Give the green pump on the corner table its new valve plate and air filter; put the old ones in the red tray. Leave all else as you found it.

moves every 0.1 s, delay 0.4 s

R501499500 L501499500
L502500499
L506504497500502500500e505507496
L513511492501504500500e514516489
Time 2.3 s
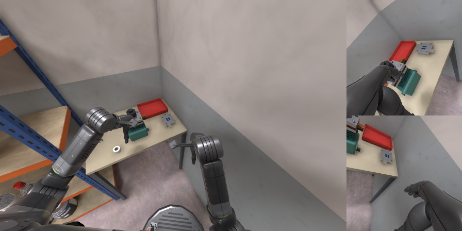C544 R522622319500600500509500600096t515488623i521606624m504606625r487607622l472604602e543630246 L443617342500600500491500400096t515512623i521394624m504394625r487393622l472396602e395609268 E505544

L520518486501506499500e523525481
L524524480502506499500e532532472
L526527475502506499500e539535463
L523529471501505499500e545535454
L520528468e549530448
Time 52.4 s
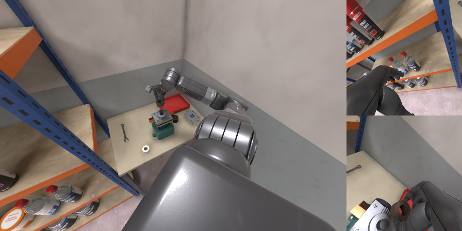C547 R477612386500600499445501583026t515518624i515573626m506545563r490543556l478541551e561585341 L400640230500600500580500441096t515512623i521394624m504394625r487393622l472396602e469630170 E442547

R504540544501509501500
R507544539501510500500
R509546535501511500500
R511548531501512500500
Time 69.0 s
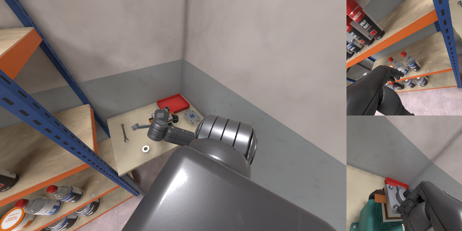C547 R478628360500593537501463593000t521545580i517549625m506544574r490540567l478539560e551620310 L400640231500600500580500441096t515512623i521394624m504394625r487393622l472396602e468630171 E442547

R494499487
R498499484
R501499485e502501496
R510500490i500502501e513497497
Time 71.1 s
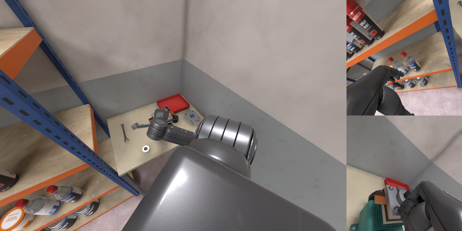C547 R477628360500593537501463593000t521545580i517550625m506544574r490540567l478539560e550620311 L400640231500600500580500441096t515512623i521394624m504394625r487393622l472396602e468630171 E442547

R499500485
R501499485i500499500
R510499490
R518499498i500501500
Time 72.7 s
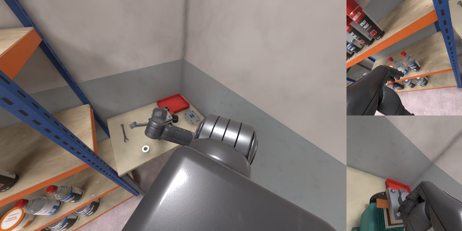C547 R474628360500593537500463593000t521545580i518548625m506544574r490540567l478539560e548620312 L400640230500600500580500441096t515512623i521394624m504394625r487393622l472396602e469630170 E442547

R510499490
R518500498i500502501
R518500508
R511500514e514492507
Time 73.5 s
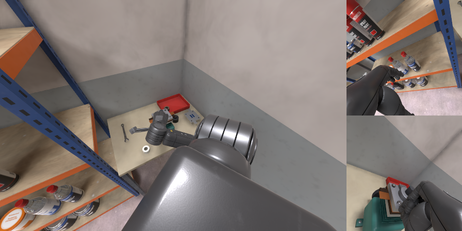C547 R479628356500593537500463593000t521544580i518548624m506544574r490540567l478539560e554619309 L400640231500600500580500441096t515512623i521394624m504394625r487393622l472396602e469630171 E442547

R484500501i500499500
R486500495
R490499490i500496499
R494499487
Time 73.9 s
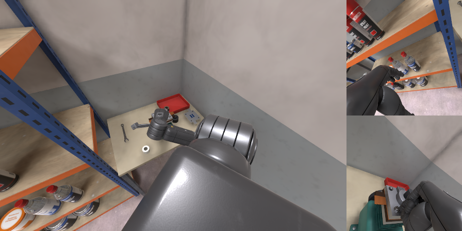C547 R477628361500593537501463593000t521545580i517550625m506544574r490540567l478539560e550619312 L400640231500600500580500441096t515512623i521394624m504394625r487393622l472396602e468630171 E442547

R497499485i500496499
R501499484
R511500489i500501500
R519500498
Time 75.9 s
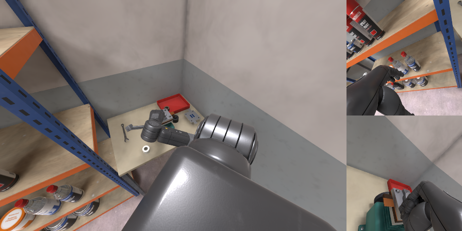C547 R473628356501593537500463593000t521545580i517548625m506544574r490540567l478539560e546621310 L400640230500600500580500441096t515512623i521394624m504394625r487393622l472396602e469630171 E442547

R500500515
R492500512i500499500
R488499509i500500501
R486499506i500502501
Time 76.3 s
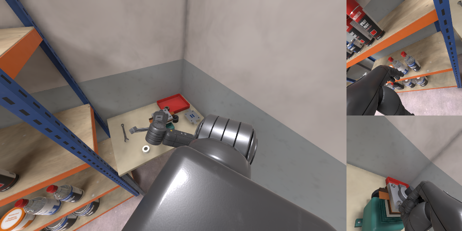C547 R479628356500593537500463593000t521545580i517547624m506544574r490540567l478539560e554618311 L400640231500600500580500441096t515512623i521394624m504394625r487393622l472396602e469630171 E442547

R484499501i500499500
R486499495i500497499
R490499490
R494499488
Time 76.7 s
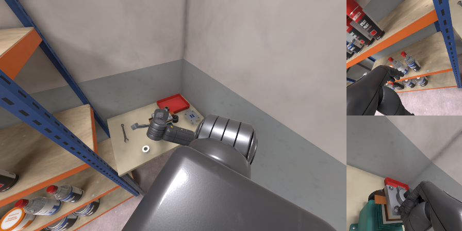C547 R477628361501593538500462593000t521545580i517550625m506544574r490540567l478539560e550619313 L400640231500600500580500441096t515512623i521394624m504394625r487393622l472396602e468630171 E442547

R498500485i501496499
R502500484
R510500489i500499500
R518499497i500501500e522492499
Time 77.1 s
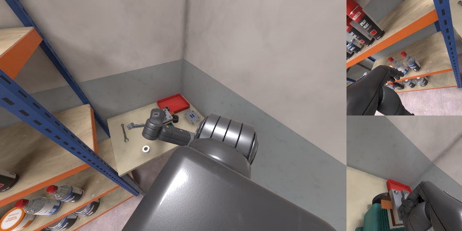C547 R473628359500593538500462593000t521545580i517550625m506544574r490540567l478539560e547621312 L400640230500600500580500441096t515512623i521394624m504394625r487393622l472396602e469630170 E442547

R518499508
R511499514
R504500512
hold
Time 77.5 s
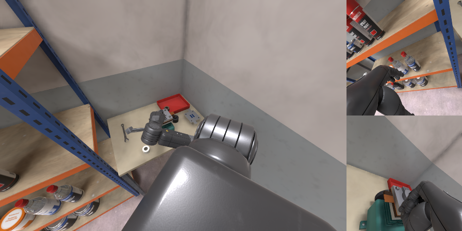C547 R475628354500593537500463593000t521545580i518546624m506544574r490540567l478539560e550620310 L400640231500600500580500441096t515512623i521394624m504394625r487393622l472396602e469630171 E442547

hold
hold
hold
hold
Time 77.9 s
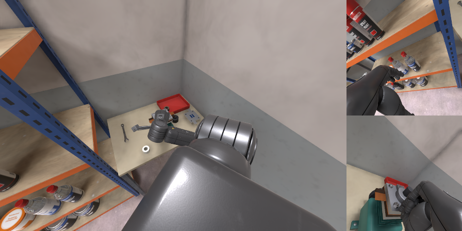C547 R480628358500593537500463593000t521545580i518548624m506544574r490540567l478539560e554618311 L400640230500600500580500441096t515512623i521394624m504394625r487393622l472396602e469630170 E442547

R499499501
R495499504
R491499507
R488500507
R486500506i499503501
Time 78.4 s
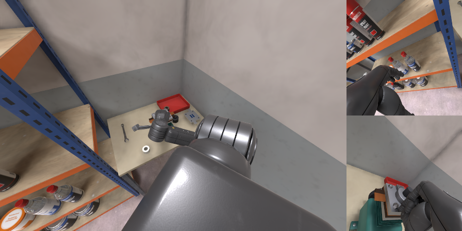C547 R480628358500593537500463593000t521545580i518548624m506544574r490540567l478539560e554618311 L400640230500600500580500441096t515512623i521394624m504394625r487393622l472396602e469630170 E442547

R484500501i499503501
R486499496
R490499491
R495499488i501495499
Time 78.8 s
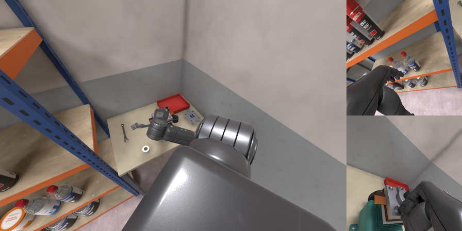C547 R476628361501593538500462593000t521545580i517551625m506544574r490540567l478539560e550619312 L400640231500600500580500441096t515512623i521394624m504394625r487393622l472396602e468630170 E442547

R498500485e499502497
R502500484
R510499490
R518499498
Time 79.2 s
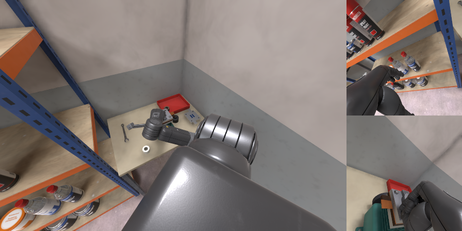C547 R473628358500593537500463593000t521545580i517552626m506544574r490540567l478539560e547621312 L400640230500600500580500441096t515512623i521394624m504394625r487393622l472396602e469630170 E442547

R519499508
R511500514i500501500
R501500515
R492500512
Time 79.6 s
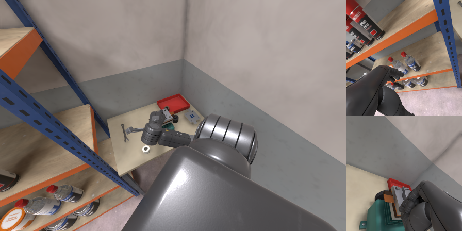C547 R477628354500593538500462593000t521545580i518547624m506544574r490540567l478539560e551620310 L400640231500600500580500441096t515512623i521394624m504394625r487393622l472396602e469630171 E442547

R488499509i500499500
R486499506
R485499501i500497499e487503505
R486499496i500497499e488503503
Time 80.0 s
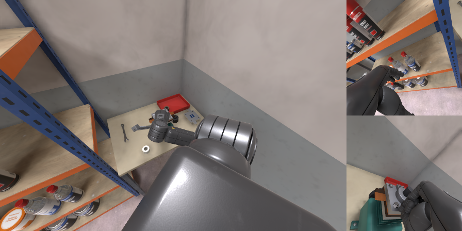C547 R479628359500593537500463593000t521545580i518548624m506544574r490540567l478539560e553618312 L400640230500600500580500441096t515512623i521394624m504394625r487393622l472396602e469630171 E442547

R489499490e491504500
R494500487i500497499
R498500484
R502499484i500498499
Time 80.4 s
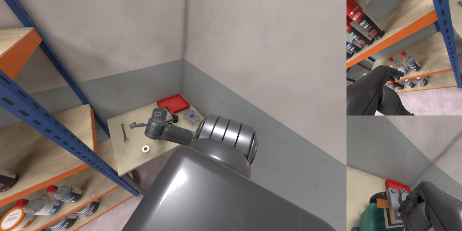C547 R475628361500593537500463593000t521545580i517550625m506544574r490540567l478539560e548619313 L400640230500600500580500441096t515512623i521394624m504394625r487393622l472396602e469630170 E442547

R510499489i500501500
R518500498
R518500508i500501500
R511499515
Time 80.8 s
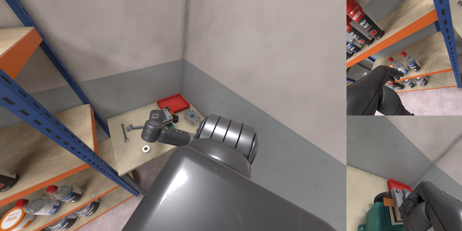C547 R473628356500593538500462593000t521545580i517547624m506544574r490540567l478539560e547621311 L400640230500600500580500441096t515512623i521394624m504394625r487393622l472396602e469630171 E442547

R501499515
R493499512i500501501e495498508
R488499509e490500508
R486499506i499503501e488502507
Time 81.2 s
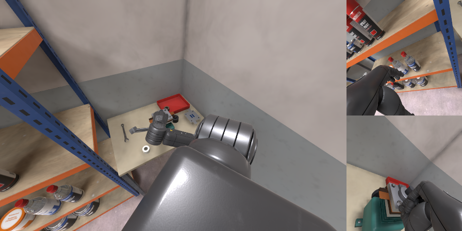C547 R479628357500593537500463593000t521545580i517547624m506544574r490540567l478539560e554618311 L400640231500600500580500441096t515512623i521394624m504394625r487393622l472396602e469630171 E442547

R484500501i500498499
R486500496
R490499490
R494499487i500499500
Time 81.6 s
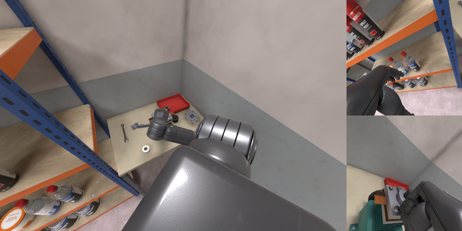C547 R477628361501593537500463593000t521545580i517550625m506544574r490540567l478539560e551618313 L400640231500600500580500441096t515512623i521394624m504394625r487393622l472396602e468630171 E442547

R498499483
R502499483i500501500e500506486
R511500489i500501500e510505481
R519500498e519500484
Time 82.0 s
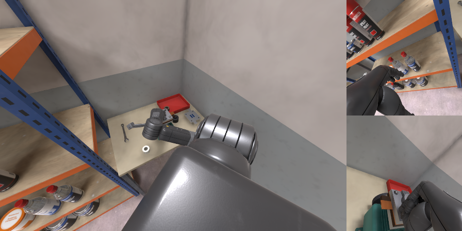C547 R473628358501593537500463593000t521544580i517546624m506544574r490540567l478539560e547620313 L400640230500600500580500441096t515512623i521394624m504394625r487393622l472396602e469630170 E442547

R518500508e520495494
R511499515e514493503
R500500516e502496506
R493499512e494500507
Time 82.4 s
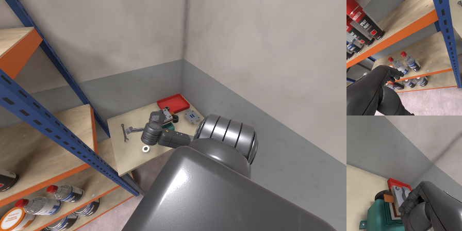C547 R477628354500593537500463593000t521544580i518546624m506544574r490540567l478539560e550621307 L400640231500600500580500441096t515512623i521394624m504394625r487393622l472396602e469630171 E442547

R488499509
R486499506
R483499501
R483500495i500501500
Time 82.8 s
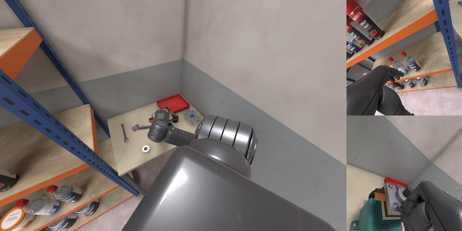C547 R479628359501593537500463593000t521544580i518546624m506544574r490540567l478539560e552620309 L400640231500600500580500441096t515512623i521394624m504394625r487393622l472396602e469630170 E442547

R488500489
R494500486
R499499484
R501499484i500501500
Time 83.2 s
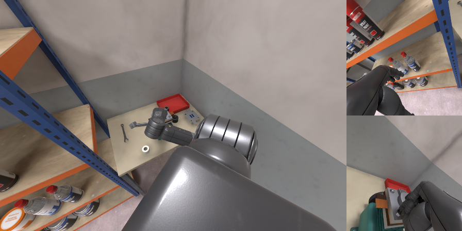C547 R474628361500593538500462593000t521544580i517549625m506544574r490540567l478539560e547621310 L400640230500600500580500441096t515512623i521394624m504394625r487393622l472396602e468630170 E442547

R510499490
R518500498i500501500e523493498
R519500508i500501500e523490503
R512500514
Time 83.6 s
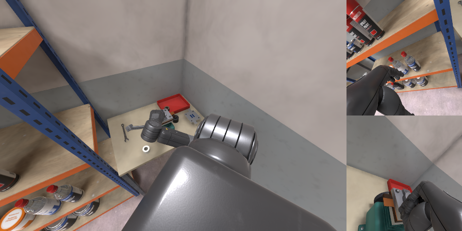C547 R473628356500593538500462593000t521544580i518546624m506544574r490540567l478539560e546623308 L400640231500600500580500441096t515512623i521394624m504394625r487393622l472396602e469630171 E442547

R500499515i500501500
R492499512
R488499509
R486499506i500501500
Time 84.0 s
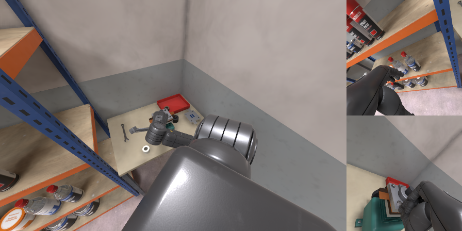C547 R479628356500593537500463593000t521544580i518546624m506544574r490540567l478539560e553620308 L400640231500600500580500441096t515512623i521394624m504394625r487393622l472396602e469630171 E442547

R483499502
R482500496i499501500
R487500489i499501500
R493500485
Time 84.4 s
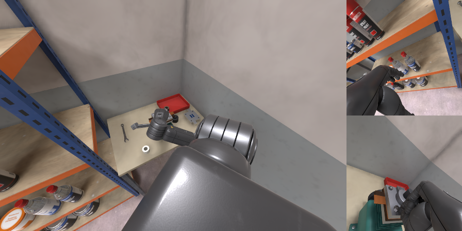C547 R478628361501593537501463593000t521544580i518546624m506544574r490540567l478539560e549620310 L400640231500600500580500441096t515512623i521394624m504394625r487393622l472396602e468630171 E442547

R499499483
R502499484i500501500
R510499490e513497497
R518500498
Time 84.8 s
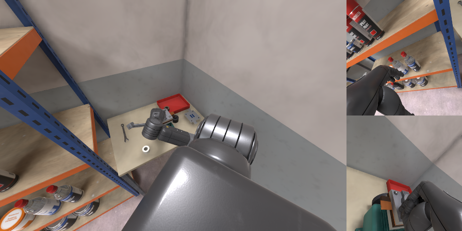C547 R473628359501593537500463593000t521544580i517547624m506544574r490540567l478539560e546622309 L400640230500600500580500441096t515512623i521394624m504394625r487393622l472396602e469630170 E442547

R518500509i500501500
R511500514
R504499512
Ri500501500
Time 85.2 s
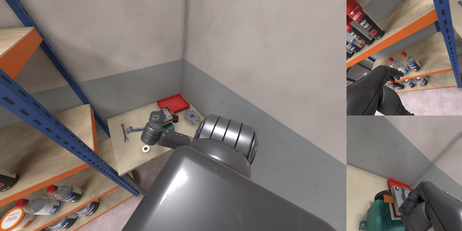C547 R476628354500593538500462593000t521544580i518546624m506544574r490540567l478539560e550621308 L400640231500600500580500441096t515512623i521394624m504394625r487393622l472396602e469630171 E442547

hold
hold
R499500499
R499501500i500501500
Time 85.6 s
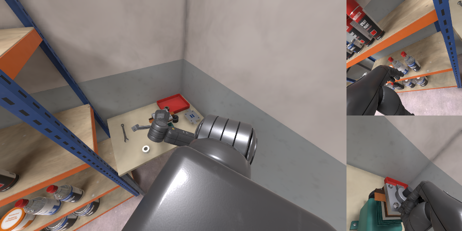C547 R480628358500593537500463593000t521544580i518545624m506544574r490540567l478539560e553620308 L400640230500600500580500441096t515512623i521394624m504394625r487393622l472396602e469630170 E442547

R495501503
R491500507
R488499508
R486499507i499503501
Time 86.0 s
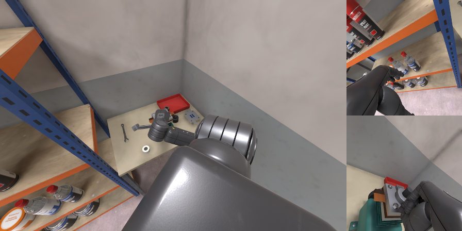C547 R480628358500593537500463593000t521544580i518545624m506544574r490540567l478539560e553620308 L400640231500600500580500441096t515512623i521394624m504394625r487393622l472396602e469630171 E442547

R482499502i499502501
R482500496i499501501
R487499490e492503500
R494499487e497502498
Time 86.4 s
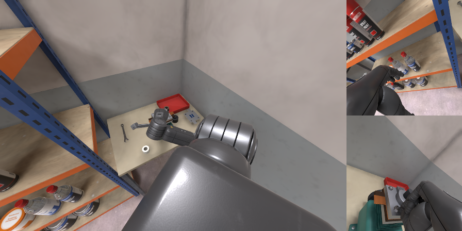C547 R476628361501593538500462593000t521544580i517548625m506544574r490540567l478539560e549620310 L400640231500600500580500441096t515512623i521394624m504394625r487393622l472396602e468630171 E442547

R499499484e500502496
R502500484
R511499490
R518499498500500500500i500501500
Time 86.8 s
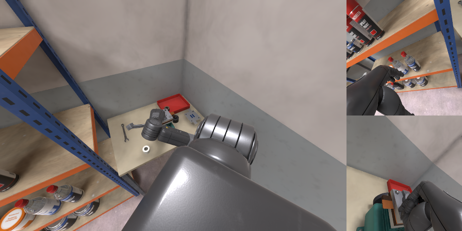C547 R473628358501593538500462593000t521545580i517547624m506544574r490540567l478539560e546622310 L400640230500600500580500441096t515512623i521394624m504394625r487393622l472396602e469630170 E442547

R518499508
R511500514
R501499516
R493500513i500502501
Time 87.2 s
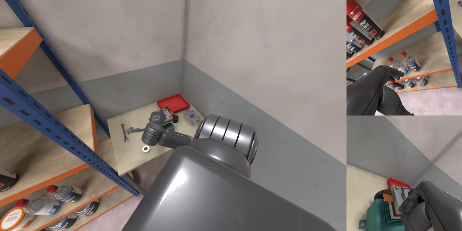C547 R478628354500593538500462593000t521544580i517547624m506544574r490540567l478539560e550621308 L400640231500600500580500441096t515512623i521394624m504394625r487393622l472396602e469630171 E442547

R488499509
R486499506i500502501
R484500501i500501500e487503506
R485500496i500498499
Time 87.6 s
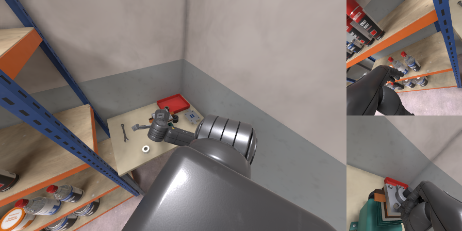C547 R479628359501593537500463593000t521544580i518545624m506544574r490540567l478539560e552620309 L400640231500600500580500441096t515512623i521394624m504394625r487393622l472396602e469630171 E442547

R489499490
R494499487i499501500
R498499484i499501501
R502499484
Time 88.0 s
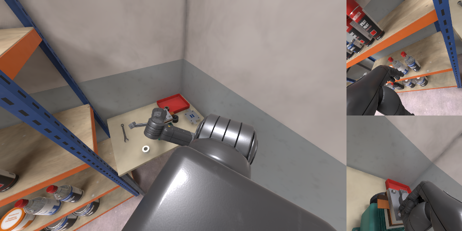C547 R474628360500593538500462593000t521545580i517550625m506544574r490540567l478539560e548621311 L400640230500600500580500441096t515512623i521394624m504394625r487393622l472396602e469630170 E442547

R510499490
R519500498i501496499
R518500508
R511500514i500499500e515491505
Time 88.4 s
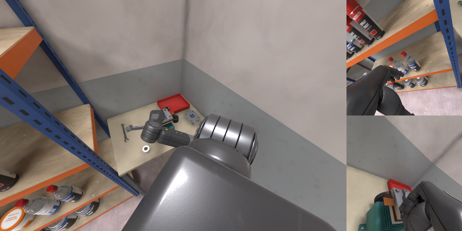C547 R473628355500593538500462593000t521545580i517551626m506544574r490540567l478539560e546622309 L400640231500600500580500441096t515512623i521394624m504394625r487393622l472396602e469630171 E442547

R500499516e503495509
R493499513
R488500509
R486499506
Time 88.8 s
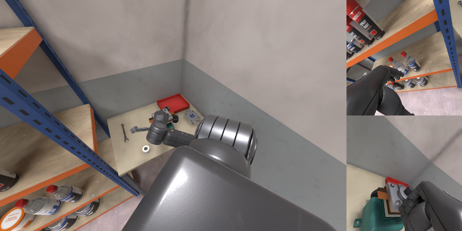C547 R479628357500593538500462593000t521545580i517548624m506544574r490540567l478539560e553620308 L400640231500600500580500441096t515512623i521394624m504394625r487393622l472396602e469630171 E442547

R484499501
R485499495
R489499490i500498499
R494499487i500497499
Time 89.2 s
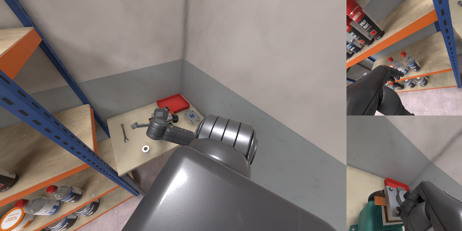C547 R477628361500593538501462593000t521545580i517550625m506544574r490540567l478539560e550620311 L400640230500600500580500441096t515512623i521394624m504394625r487393622l472396602e468630171 E442547

R498499484
R502499484i500501500
R511500489e513497496
R518500498
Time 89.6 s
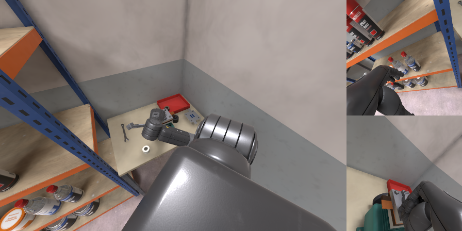C547 R473628358500593537500463593000t521544580i517547624m506544574r490540567l478539560e546621310 L400640230500600500580500441096t515512623i521394624m504394625r487393622l472396602e469630170 E442547

R518500508
R511500515
R501499515
R493499512
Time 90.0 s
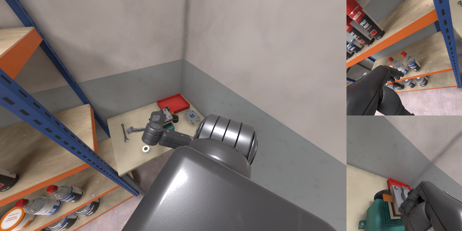C547 R477628354500593538500462593000t521544580i518546624m506544574r490540567l478539560e550621309 L400640231500600500580500441096t515512623i521394624m504394625r487393622l472396602e469630171 E442547

R488499509
R485499507i499505502
R483499502i500502501
R484500496i500501501
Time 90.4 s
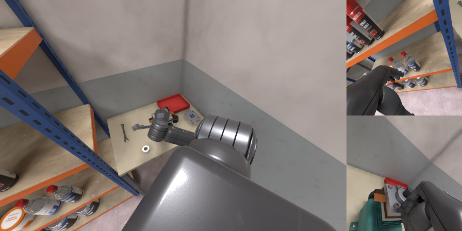C547 R479628359501593537500463593000t521544580i518545623m506544574r490540567l478539560e552619310 L400640231500600500580500441096t515512623i521394624m504394625r487393622l472396602e468630171 E442547

R489499490i500499500
R494499487i500498499e495502498
R498499484e499502497
R502499484
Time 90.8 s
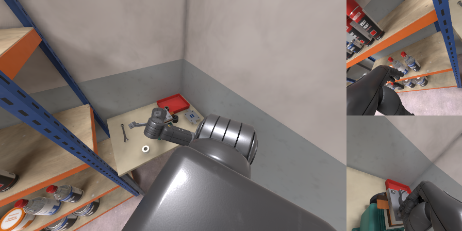C547 R474628360500593538500462593000t521545580i517550625m506544574r490540567l478539560e547621311 L400640230500600500580500441096t515512623i521394624m504394625r487393622l472396602e469630170 E442547

R511500489i500499500
R518499498i500498500
R518500508i500499500
R511499515i500501500
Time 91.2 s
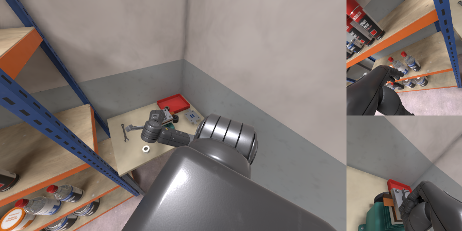C547 R473628355500593538500462593000t521545580i517548624m506544574r490540567l478539560e546622310 L400640230500600500580500441096t515512623i521394624m504394625r487393622l472396602e469630171 E442547

R501500515
R493499512
R488499509
R485499507e487501508
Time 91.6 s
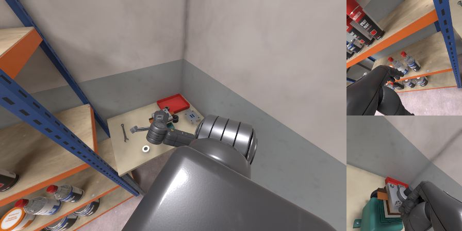C547 R479628357500593537500463593000t521545580i517547624m506544574r490540567l478539560e553619309 L400640231500600500580500441096t515512623i521394624m504394625r487393622l472396602e469630171 E442547

R483500501
R484500495
R489500489
R494499486
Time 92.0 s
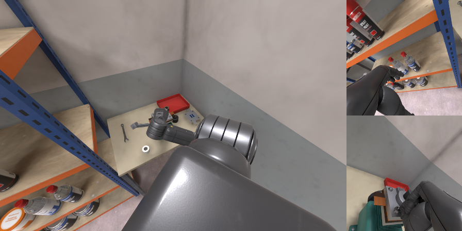C547 R477628361500593538501462593000t521544580i517548625m506544574r490540567l478539560e550619311 L400640231500600500580500441096t515512623i521394624m504394625r487393622l472396602e468630171 E442547

R498499484
R502499484i500501500
R511500490
R518500498
